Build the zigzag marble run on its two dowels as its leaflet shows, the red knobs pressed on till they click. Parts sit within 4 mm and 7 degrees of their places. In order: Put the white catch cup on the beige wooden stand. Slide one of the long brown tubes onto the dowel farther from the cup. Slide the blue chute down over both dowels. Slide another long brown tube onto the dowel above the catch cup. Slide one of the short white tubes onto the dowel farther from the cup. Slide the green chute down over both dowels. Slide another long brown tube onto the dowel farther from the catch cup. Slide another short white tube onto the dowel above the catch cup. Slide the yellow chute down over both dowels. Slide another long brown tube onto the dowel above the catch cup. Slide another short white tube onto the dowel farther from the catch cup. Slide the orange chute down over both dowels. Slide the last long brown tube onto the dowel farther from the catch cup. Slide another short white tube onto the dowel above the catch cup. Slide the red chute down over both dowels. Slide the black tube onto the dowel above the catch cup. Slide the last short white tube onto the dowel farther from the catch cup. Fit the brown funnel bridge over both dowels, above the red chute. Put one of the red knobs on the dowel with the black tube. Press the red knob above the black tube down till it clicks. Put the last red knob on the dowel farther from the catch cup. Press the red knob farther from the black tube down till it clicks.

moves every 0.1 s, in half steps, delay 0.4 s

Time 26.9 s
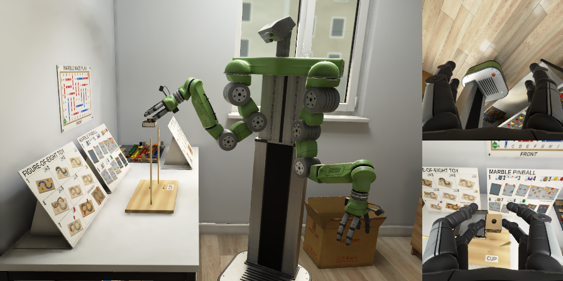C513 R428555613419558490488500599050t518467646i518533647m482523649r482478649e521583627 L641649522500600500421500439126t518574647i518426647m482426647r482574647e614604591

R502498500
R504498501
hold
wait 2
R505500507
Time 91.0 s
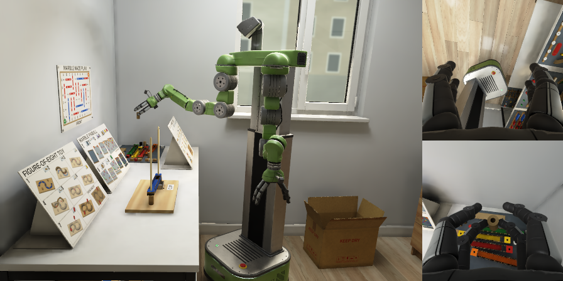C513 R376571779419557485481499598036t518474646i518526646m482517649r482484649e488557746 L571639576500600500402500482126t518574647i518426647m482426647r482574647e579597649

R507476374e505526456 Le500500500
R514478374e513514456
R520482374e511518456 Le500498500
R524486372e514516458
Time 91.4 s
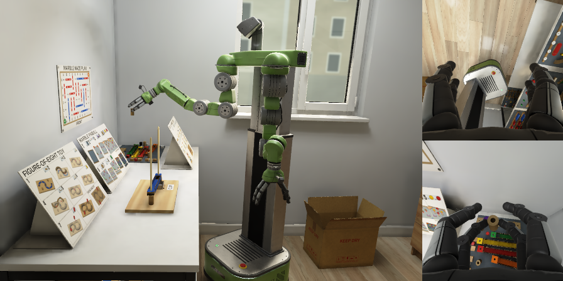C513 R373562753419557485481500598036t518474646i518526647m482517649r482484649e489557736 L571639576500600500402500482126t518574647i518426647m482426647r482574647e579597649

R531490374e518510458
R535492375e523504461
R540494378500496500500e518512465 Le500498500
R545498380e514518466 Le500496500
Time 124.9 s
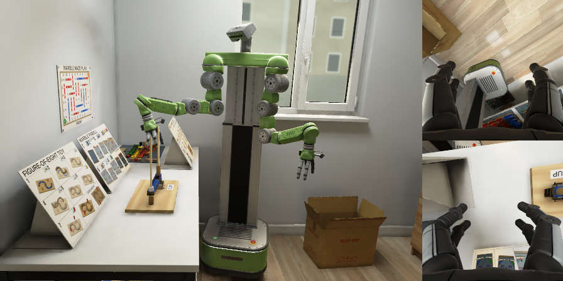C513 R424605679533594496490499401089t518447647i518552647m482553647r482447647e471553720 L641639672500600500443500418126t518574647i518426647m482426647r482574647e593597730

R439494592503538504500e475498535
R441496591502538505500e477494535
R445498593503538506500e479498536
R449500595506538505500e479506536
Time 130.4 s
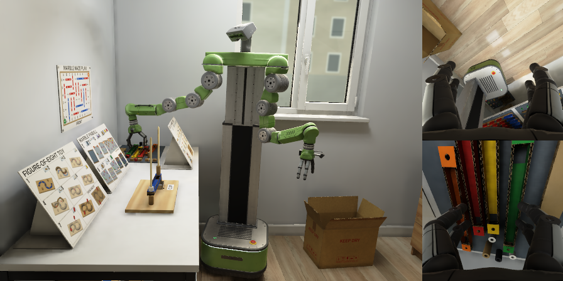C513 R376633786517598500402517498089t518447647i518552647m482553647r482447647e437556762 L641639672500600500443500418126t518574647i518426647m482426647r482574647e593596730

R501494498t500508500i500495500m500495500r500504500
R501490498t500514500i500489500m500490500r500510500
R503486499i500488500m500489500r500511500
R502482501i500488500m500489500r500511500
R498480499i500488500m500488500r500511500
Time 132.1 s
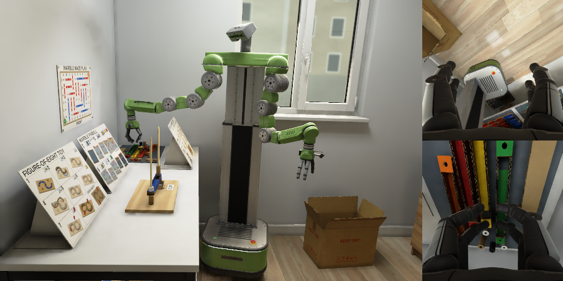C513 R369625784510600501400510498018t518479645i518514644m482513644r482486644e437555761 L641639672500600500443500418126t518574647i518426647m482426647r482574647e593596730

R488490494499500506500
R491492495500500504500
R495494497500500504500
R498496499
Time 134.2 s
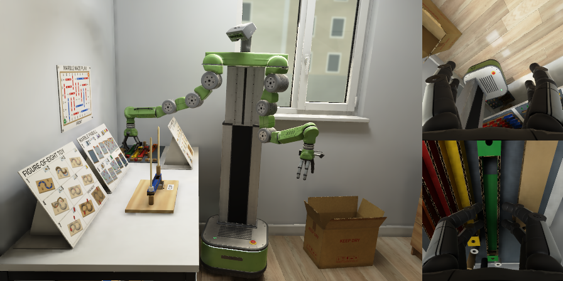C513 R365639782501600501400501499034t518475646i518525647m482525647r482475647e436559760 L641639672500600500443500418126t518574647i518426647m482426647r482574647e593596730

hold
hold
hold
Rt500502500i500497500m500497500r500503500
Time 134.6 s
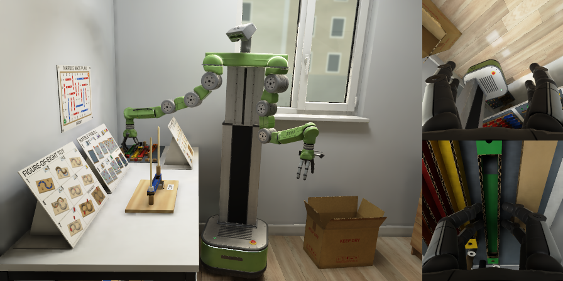C513 R363640782501600501400501498034t518475646i518525647m482525647r482475647e435559760 L641639672500600500443500418126t518574647i518426647m482426647r482574647e593597730

Rt500505500i500495500m500495500r500505500
hold
Ri500495499m500495499r500505499
Rt500512496i500481493m500481493r500518493
Rt500521491i500470486m500469485r500530486
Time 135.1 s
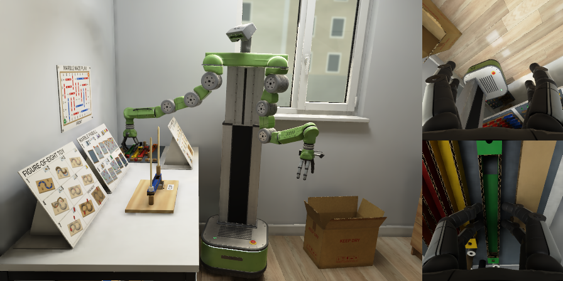C513 R363640782500600501400500499032t518476646i518524647m482523647r482476647e435559760 L641639672500600500443500418126t518574647i518426647m482426647r482574647e593596730

Rt500520491m500471486
Rt500517493i500475489m500475489r500526489
Ri500476490m500476490r500524490
Rt500516494i500477490
hold
Rm500477490
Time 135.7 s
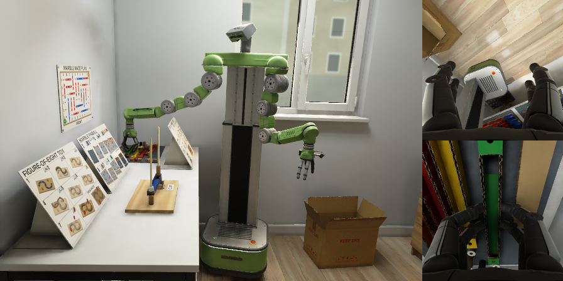C513 R363640782500600501400500499024t518480646i518519646m482519646r482480646e435559760 L641639672500600500443500418126t518574647i518426647m482426647r482574647e593596730

hold
R503496499
R503488499
R503474499
R500454500
R502440496
R498428478500496500500
R495426457500490500500
R494426429500484500500
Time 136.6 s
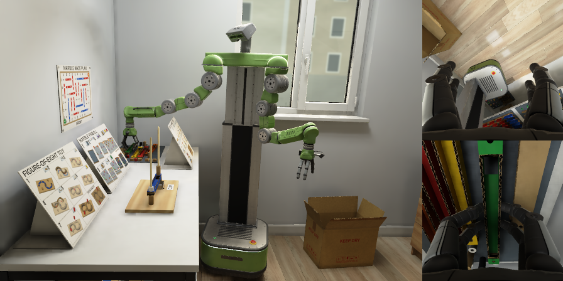C513 R363637782500600501400500499024t518480646i518519646m482519646r482480646e436559760 L641639672500600500443500418126t518574647i518426647m482426647r482574647e593596730

R497428406500478500500
R505432390501476498500
R514438386501478498500
R525446382501478498500
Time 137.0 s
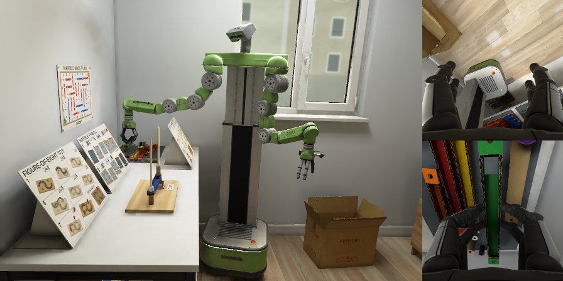C513 R362622776499600501400499494024t518480646i518519646m482519646r482480646e437557758 L641639673500600500443500418126t518574647i518426647m482426647r482574647e593596730

R534452382501480498500t500515494i500478491r500523491
R545458382501482498500
R552466383499486497500
R558472384499488497500
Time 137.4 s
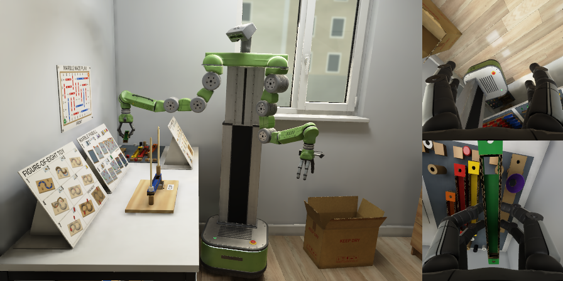C513 R363608753499600502403499478024t518480646i518519646m482519646r482480646e440555747 L641639672500600500443500418126t518574647i518426647m482426647r482574647e593596730

R563476386499488497500
R570482390499490497500
R574486392499492497500
R578490392500494500500e548502464
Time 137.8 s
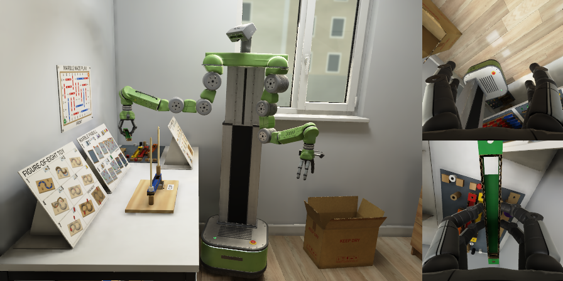C513 R373600728498600503406499466024t518480646i518519646m482519646r482480646e448554736 L641639672500600500443500418126t518574647i518426647m482426647r482574647e593596730

R582492394500494500500e547506466
R585496397
R586496400499498497500
R589500402499498497500e538500470
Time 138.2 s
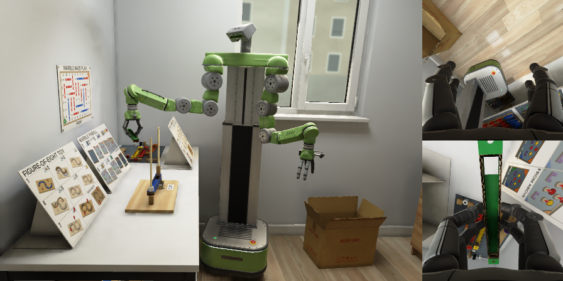C513 R387597705498600503408499460024t518480646i518519646m482519646r482480646e458552728 L641639672500600500443500418126t518574647i518426647m482426647r482574647e593596730

R591498403e535506471 Le499496502
R593500404e534510470
R593498406501500498500e532502469
R596500410e530498468
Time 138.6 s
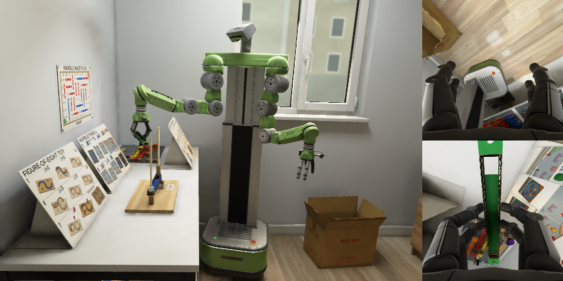C513 R404596684497600504410499457024t518480646i518519646m482519646r482480646e468553721 L641639672500600500443500418126t518574647i518426647m482426647r482574647e593596730

R599494409500502500500e529496466
R600494412e527494465
R600492415499504497500
R601488417499504497500
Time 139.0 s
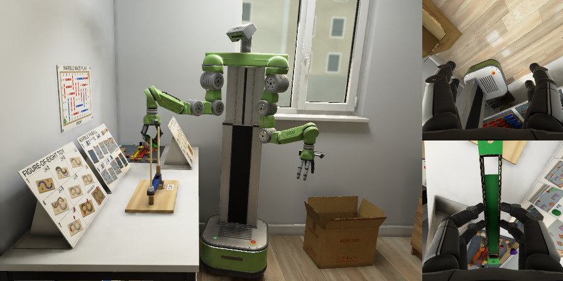C513 R423595664497600505410500457024t518480646i518519646m482519646r482480646e476554715 L641639672500600500443500418126t518574647i518426647m482426647r482574647e593596730

R600484419498504499500
R601480422500504500500
R603476423500504500500e528474449
R602468425498504499500
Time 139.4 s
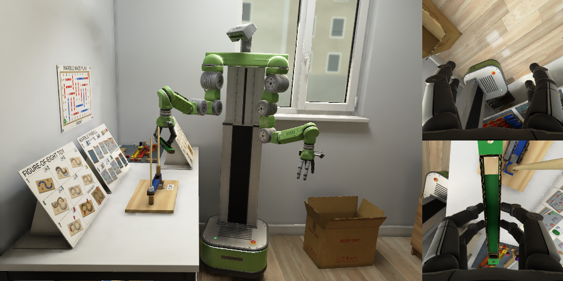C513 R444594645498600505409500459024t518480646i518519646m482519646r482480646e482552707 L641639672500600500443500418126t518574647i518426647m482426647r482574647e593596730

R600464428498504499500
R597458435498504499500e531462444
R588458442e530470446
R566466460498502499500e524476458
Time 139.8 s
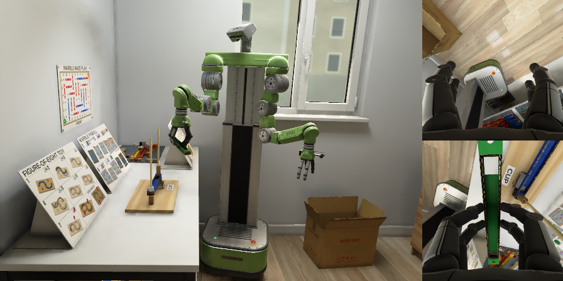C513 R466590628497600506408500462024t518480646i518519646m482519646r482480646e488546698 L641639672500600500443500418126t518574647i518426647m482426647r482574647e593596730

R541478476e514484473
R519488490e506496485
R506494497e503502490
R500496500t500516493e498502495
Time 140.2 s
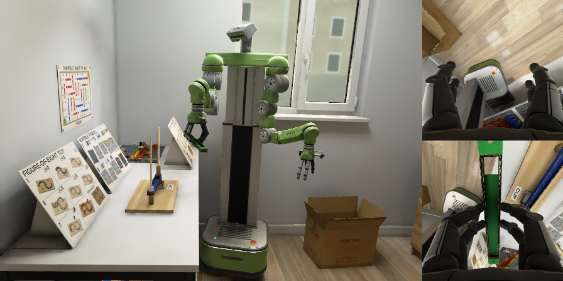C513 R485582614497600506407500464024t518480646i518519646m482519646r482480646e495538686 L641639672500600500443500418126t518574647i518426647m482426647r482574647e593596730

Re500502496
hold
Ri500477490r500524490
Rt500517493i500476490m500476490r500525490
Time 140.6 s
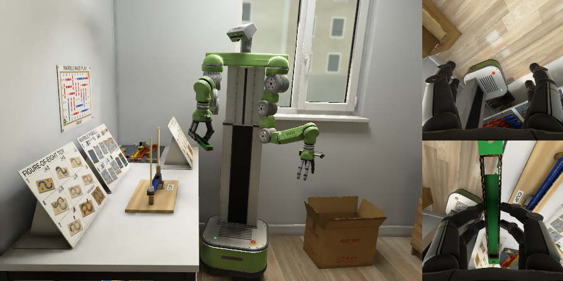C513 R489580611497600506407500464024t518480646i518519646m482519646r482480646e497536683 L641639672500600500443500418126t518574647i518426647m482426647r482574647e593596730

hold
R499498506i500475489m500475489r500526489
hold
R497500505
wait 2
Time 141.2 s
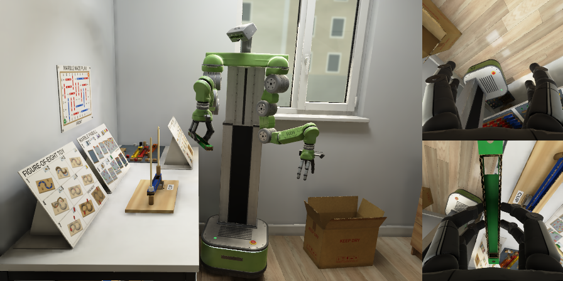C513 R489580611498600506407500464024t518480646i518519646m482519646r482480646e497537682 L641639672500600500443500418126t518574647i518426647m482426647r482574647e593596730

hold
B502502497
B511507488
B523514474
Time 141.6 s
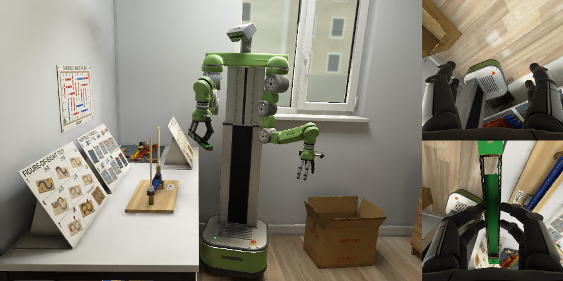C513 R489580612498600505407500464024t518480646i518519646m482519646r482480646e497537683 L641639672500600500443500418126t518574647i518426647m482426647r482574647e593596730

B535521460
R503506488503502499500 B544526450
B550529444
R502502494502500501500 B551530442
B548529445
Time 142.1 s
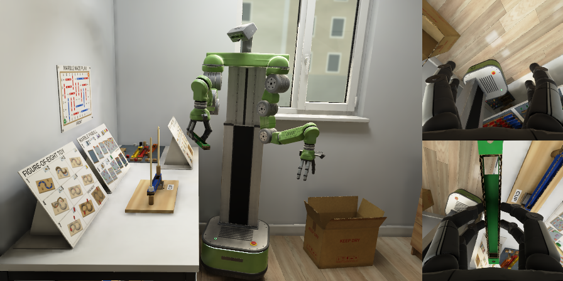C513 R486579611498600505405500468023t518480646i518519646m482519646r482480646e497537680 L639639666500600499440499420126t518574647i518426647m482426647r482574647e594596723

R498496508 B541525452
B532519463
B520512477
hold
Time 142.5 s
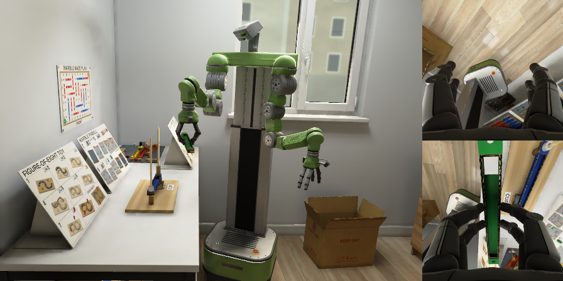C513 R472580599499600507401500484023t518480646i518519646m482519646r482480646e493537668 L633640629500600500428500430126t518574647i518426647m482426647r482574647e597596696

hold
hold
hold
hold
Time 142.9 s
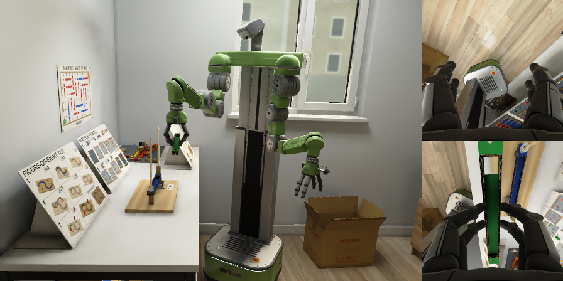C513 R461580594500600507400500495023t518480646i518519646m482519646r482480646e490536660 L624640606500600500421500439126t518574647i518426647m482426647r482574647e595596676

hold
hold
hold
hold
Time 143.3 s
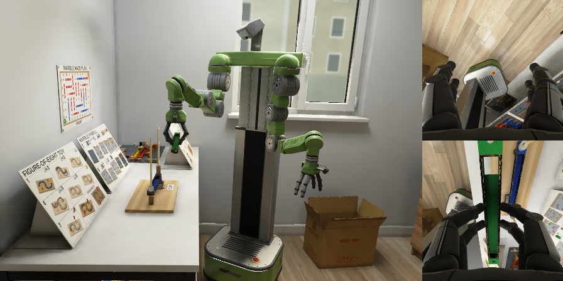C513 R461579596499600506400500495023t518480646i518519646m482519646r482480646e490536660 L624639607500600500421500439126t518574647i518426647m482426647r482574647e596596676

Ri500476489m500476490r500525489
hold
R496490497
R492478490
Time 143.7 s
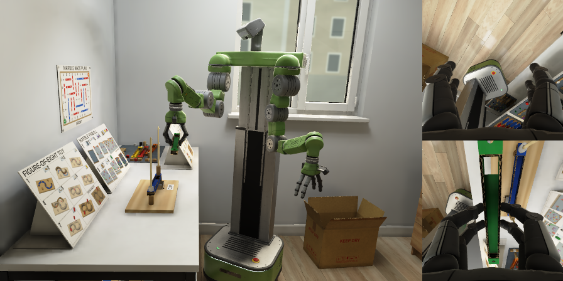C513 R461580594500600507400500495023t518480646i518519646m482519646r482480646e490536660 L624640606500600500421500439126t518574647i518426647m482426647r482574647e596596676

R485458481500502500500
R478438474e480452464
R473424469498502500500e475444459
R471422467498502500500
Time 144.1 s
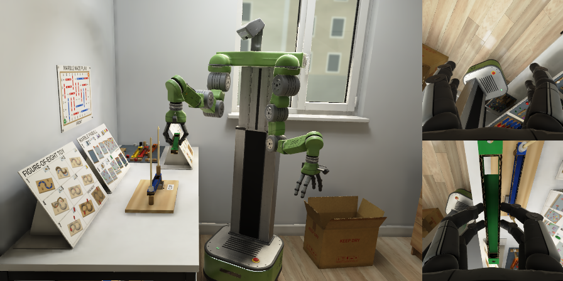C513 R461579595500600507400500495023t518480646i518519646m482519646r482480646e490536659 L624639606500600500421500439126t518574647i518426647m482426647r482574647e596596676

R476436474498502500500
R485456483
R491476492
R496488499
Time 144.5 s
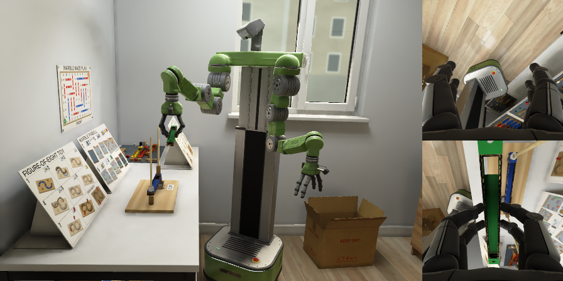C513 R456568589500600507400500496023t518480646i518519646m482519646r482480646e486526653 L624639606500600500421500439126t518574647i518426647m482426647r482574647e596596676

R500496502
hold
hold
R493500505
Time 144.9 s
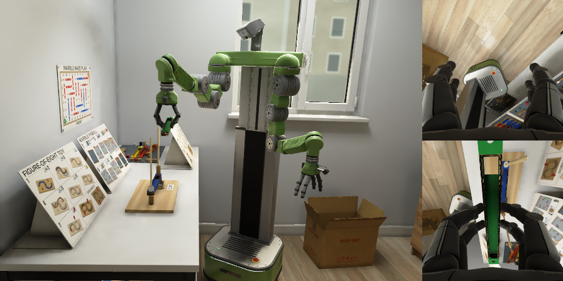C513 R452558584500600507400501497023t518480646i518519646m482519646r482480646e483516648 L624639606500600500421500439126t518574647i518426647m482426647r482574647e596596676

R485500507
R474500510
R466502510498500500500
R461502512
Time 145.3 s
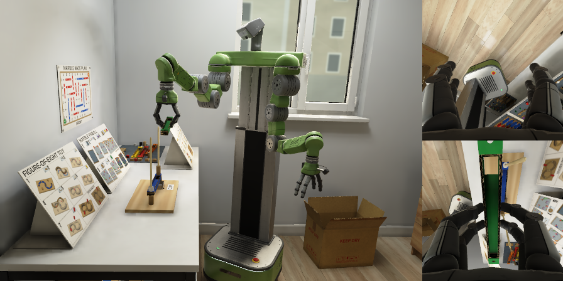C513 R452558584500600506400500497023t518480646i518519646m482519646r482480646e483516648 L624639606500600500421500439126t518574647i518426647m482426647r482574647e596596676

R463504514
R465502512498502502500
R467504513e480516501
R476504508
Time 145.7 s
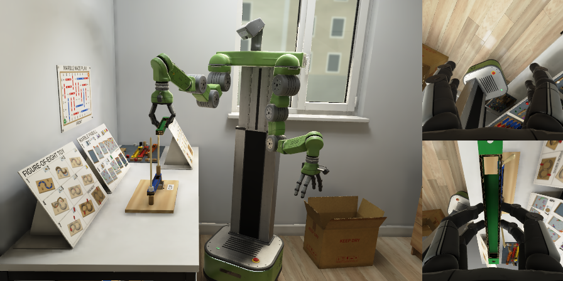C513 R446558585501600506400501497023t518480646i518519646m482519646r482480646e480516648 L624639606500600500421500439126t518574647i518426647m482426647r482574647e596596676

R487506506
R495502505
hold
R502498502
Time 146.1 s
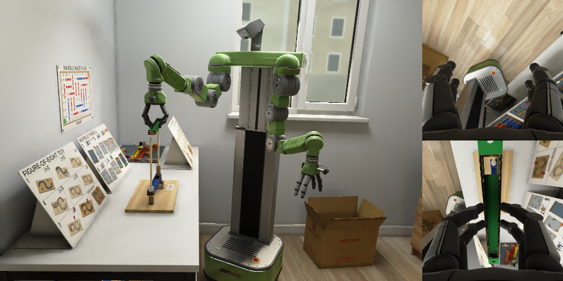C513 R439559587500600505400500498023t518480646i518519646m482519646r482480646e476518649 L624639606500600500421500439126t518574647i518426647m482426647r482574647e596596676

hold
hold
Rt500518492i500475489r500526489
R501500504500498500500
R501504504
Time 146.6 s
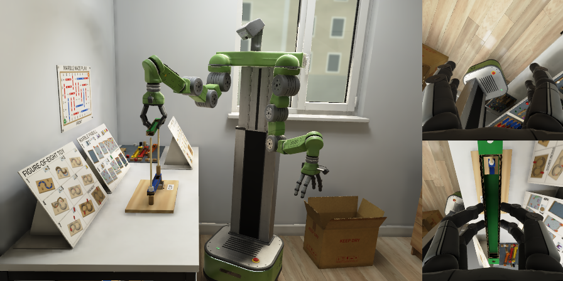C513 R438560588500600505400500498023t518480646i518519646m482519646r482480646e475519649 L624639606500600500421500439126t518574647i518426647m482426647r482574647e596596676

R502508502500498500500
R502510502m500475489
R502510502
R502510502
R502510502
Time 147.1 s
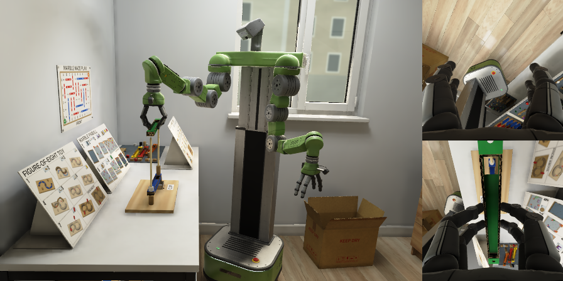C513 R438561588500600505400500497023t518480646i518519646m482519646r482480646e475520649 L624639606500600500421500439126t518574647i518426647m482426647r482574647e596596676

R501508504
R501508504
R502510502t500519492i500474488m500474489r500527488
R502510502
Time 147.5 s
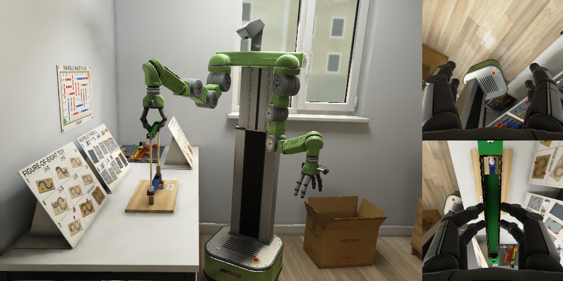C513 R438563587500600505400500496023t518480646i518519646m482519646r482480646e475522649 L624639606500600500421500439126t518574647i518426647m482426647r482574647e596596676

R502510502
R502508502
R502506502
hold
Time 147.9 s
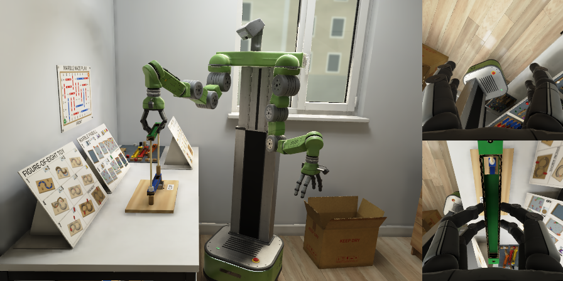C513 R438566588500600505400500496023t518480646i518519646m482519646r482480646e475524649 L624639606500600500421500439126t518574647i518426647m482426647r482574647e596596676

hold
R502500502
hold
hold
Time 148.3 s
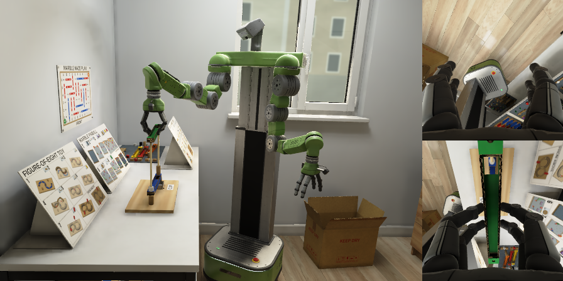C513 R438567588500600505400500496023t518480646i518519646m482519646r482480646e475525649 L624639606500600500421500439126t518574647i518426647m482426647r482574647e596596676

hold
R502512502
R502528502
R502554502
R500574502
R500588502
R500590502
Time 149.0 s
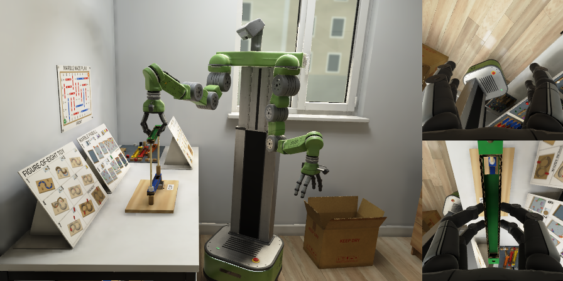C513 R438569588500600505400500496023t518480646i518519646m482519646r482480646e475526649 L624639606500600500421500439126t518574647i518426647m482426647r482574647e596596676

R502594502
R502594502
R502590502498500500500
R500584502
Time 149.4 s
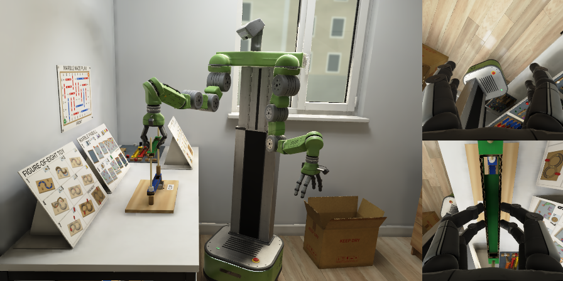C513 R438585588500600505400500496023t518480646i518519646m482519646r482480646e475536650 L624639606500600500421500439126t518574647i518426647m482426647r482574647e596596676

R500572502
R502554502
R502532502
R502514502
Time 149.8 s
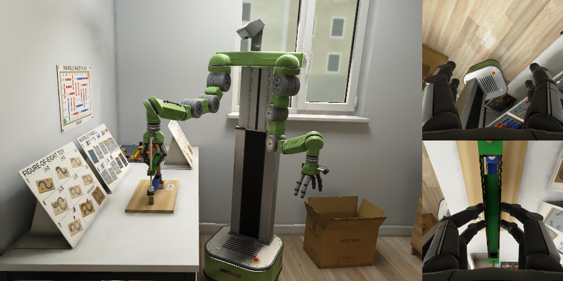C513 R438605588501600505400501497023t518480646i518519646m482519646r482480646e476548651 L624639606500600500421500439126t518574647i518426647m482426647r482574647e596596676

hold
R502500502
hold
hold
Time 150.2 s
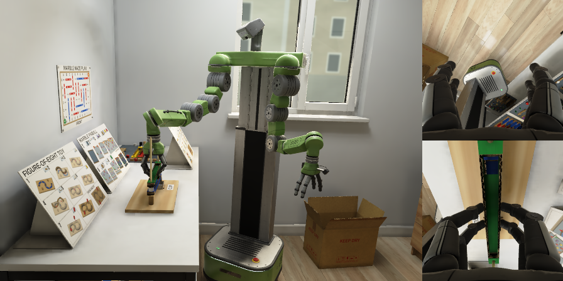C513 R438615588501600505400501497023t518480646i518519646m482519646r482480646e476553651 L624639606500600500421500439126t518574647i518426647m482426647r482574647e596596676

Rt500498499i500497498m500496498r500504498
Rt500487500i500511500m500511500r500489500
Rt500482499i500510499m500510499r500490499
Ri500511499m500510499r500490499
Rt500500501i500505500m500505500r500495500
Rt500508501i500500501m500500501r500500501
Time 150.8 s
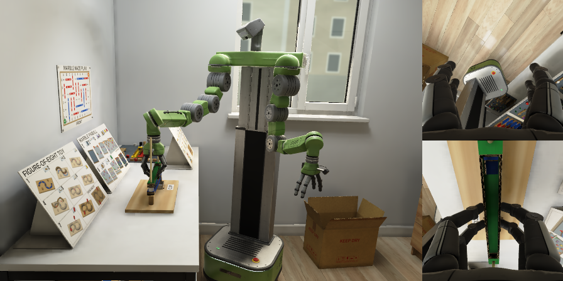C513 R438616588501600505400501497024t518479646i518520646m482520646r482480646e476553652 L624639606500600500421500439126t518574647i518426647m482426647r482574647e596596676

Rt500508501r500503501
Rt500505501i500497501r500503501
Ri500498501m500498501r500502501
hold
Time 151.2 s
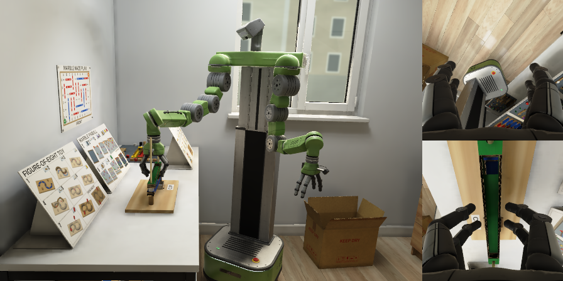C513 R438616588501600505400501497051t518464645i518531645m482530645r482469645e476553652 L624639606500600500421500439126t518574647i518426647m482426647r482574647e596596676

Rm500499500
hold
R500496502t500501500i500498500m500498500r500502500
R500488502t500504499i500494499m500494499r500506499
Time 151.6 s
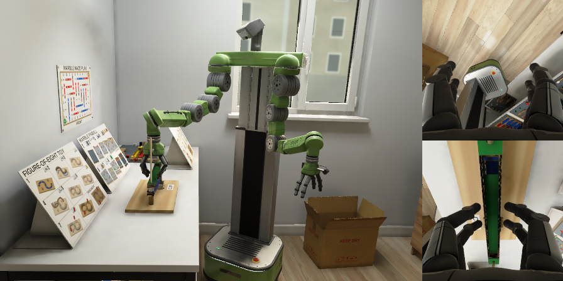C513 R438616588501600505400501497040t518472647i518528646m482528647r482471646e476553652 L624639606500600500421500439126t518574647i518426647m482426647r482574647e596596676

R499478504498502500500t500501500i500498500m500499500r500502500
R492460509494504501500
R483442515488508500500
R472432522480514501500i500501500e490512533
R465430526474518500500e489518543
R461436528471520501500
